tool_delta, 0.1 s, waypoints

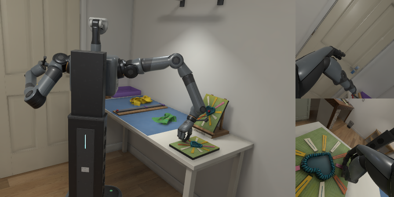R 289 660 1429, 1 100 -1, -79 0 -61, 0, tips 17 39 108, 24 51 109, 6 44 75, -13 40 67. L -727 302 1856, 42 12 90, 89 11 -44, 96, tips 17 13 122, 29 -106 123, 6 -107 125, -18 -107 121. Camera 683, 2 27 96, 100 -8 0

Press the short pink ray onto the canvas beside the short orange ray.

R499497516t500502499i500497499m500500498r500500498 L500500500
